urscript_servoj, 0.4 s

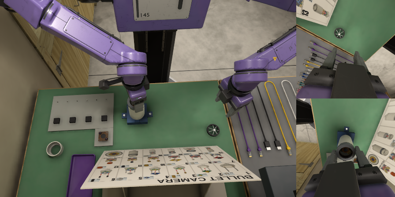R joints 132 31 47 121 -46 -70 -18, 404 -110 129, 0 -1 -100, 96 29 0, 59. L joints 98 58 80 118 -56 -102 23, 441 200 123, 0 0 -100, -93 -36 0, 56. Torso joints 766. Base. Camera 746 -87 796, -46 3 -89, 6 100 0
servoj([2.2971, 0.5335, 0.8273, 2.1093, -0.8056, -1.2179, -0.3077]) # right
rq_move(95) # right
servoj([1.7042, 1.0044, 1.3949, 2.0630, -0.9852, -1.7829, 0.4007]) # left
rq_move(103) # left
set_torso([0.766])
set_base([0.000, 0.000, 0.0000])

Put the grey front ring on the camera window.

servoj([2.4860, 0.3370, 0.6357, 2.1118, -0.6350, -0.9816, 0.5762]) # right
rq_move(109) # right
servoj([1.7043, 1.0042, 1.3951, 2.0619, -0.9844, -1.7832, 0.3999]) # left
